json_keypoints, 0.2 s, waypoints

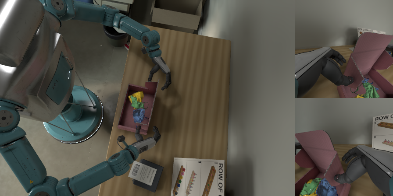R 573 -125 953, -11 78 -61, 99 13 0, 54, tips 15 13 124, 21 81 125, 4 81 125. L 576 96 954, -12 -78 -62, -99 15 0, 54, tips 15 -13 124, 21 -81 125, 4 -81 126. Base. Camera 532 -299 1919, 1 31 -95, 98 21 8
{"right": {"points": [586.2, -218.5, 1026.8, 536.9, -129.5, 953.3, 609.9, -119.7, 953.1], "thumb": [14.9, 12.7, 124.3], "index": [21.3, 81.4, 125.0], "middle": [4.1, 81.4, 125.0]}, "left": {"points": [590.4, 189.1, 1028.1, 539.5, 101.5, 954.1, 612.1, 90.2, 953.9], "thumb": [14.6, -12.5, 124.2], "index": [21.2, -81.1, 125.2], "middle": [4.3, -81.1, 125.6]}, "base": [0.0, 0.0, 0.000]}

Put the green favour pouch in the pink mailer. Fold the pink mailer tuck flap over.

{"right": {"points": [586.3, -217.5, 1027.2, 537.4, -128.4, 953.6, 610.5, -118.8, 953.6], "thumb": [15.2, 12.7, 124.0], "index": [21.2, 80.9, 125.0], "middle": [4.2, 80.9, 125.0]}, "left": {"points": [590.1, 188.0, 1027.7, 539.5, 100.3, 953.7, 612.1, 89.2, 953.6], "thumb": [14.9, -12.5, 124.2], "index": [21.2, -80.9, 125.2]}, "base": [0.2, 0.0, 0.000]}
